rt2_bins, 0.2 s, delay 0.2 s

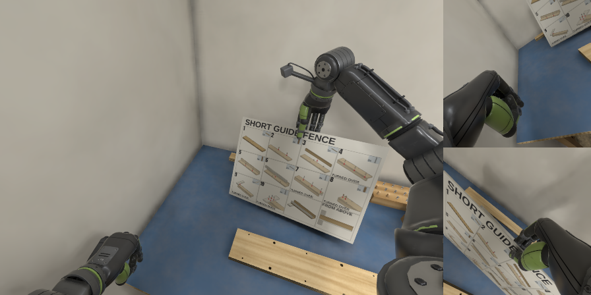R 454 -495 1078, -24 31 -92, 67 -64 -39, 0, tips 17 42 123, 21 54 125, 4 51 125, -13 47 121, -27 48 108. L 380 36 938, 21 -16 -97, -79 55 -26, 0, tips 21 -44 80, 17 -48 124, 6 -44 75, -10 -40 67, -22 -38 60. Base. Camera 99 -42 1449, 69 -35 -63, -45 -89 0

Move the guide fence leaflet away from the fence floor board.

0 128 128 129 128 128 128 255 127 128 129 128 128 127 128 128 128 128 129 128 128 128 128 128 128 128 128 128 128 255 128 128 128 128 128 128 128 128 128 128 128 128 128 128 128 128 128 128
